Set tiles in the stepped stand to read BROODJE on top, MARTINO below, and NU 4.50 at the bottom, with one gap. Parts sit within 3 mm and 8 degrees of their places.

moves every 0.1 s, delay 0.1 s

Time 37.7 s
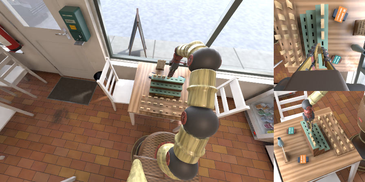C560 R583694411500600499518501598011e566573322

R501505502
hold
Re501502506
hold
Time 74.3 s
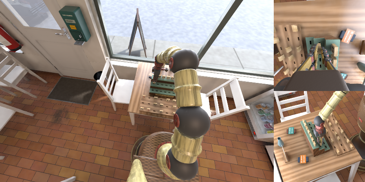C560 R547710407500600500518500598011e548575324

R500499499
R500502499
R500504500
R500504500
R501504499
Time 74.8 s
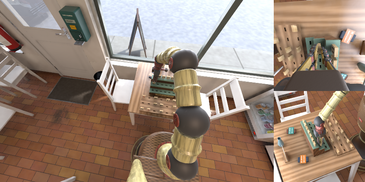C560 R547711407500600500518500598011e548576325

R501504498
R501505498
R501504499
R501504499
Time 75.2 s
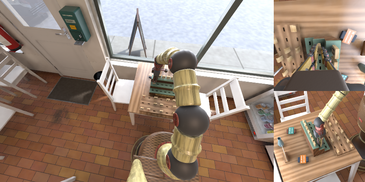C560 R547713407500600500518500598011e548577326

R501504499
R500504499
hold
hold
